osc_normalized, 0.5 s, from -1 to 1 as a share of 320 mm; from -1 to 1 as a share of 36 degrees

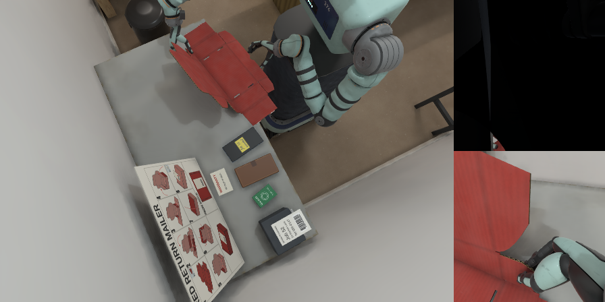R 545 -162 831, -46 59 -66, 88 18 -45, 0, tips 13 31 104, 18 40 105, 4 41 105. L 295 -51 773, 64 4 -77, -3 100 3, 72, tips 13 3 104, 18 -82 105, 4 -82 105. Base. Camera 660 413 1772, -8 -16 -98, -90 44 0

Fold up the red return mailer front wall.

[-0.031, -0.080, 0.003, 0.003, -0.002, -0.215, 1.00, 0.000, 0.000, 0.000, 0.000, 0.000, 0.000, 0.000, 0.000, 0.000, 0.000, 0.000, 0.000, 0.000, 0.000, 0.000, -0.79, 0.000, 0.000, 0.000, 0.000, 0.000, 0.000, 0.000, 0.000, 0.000, 0.000, 0.000, 0.000]
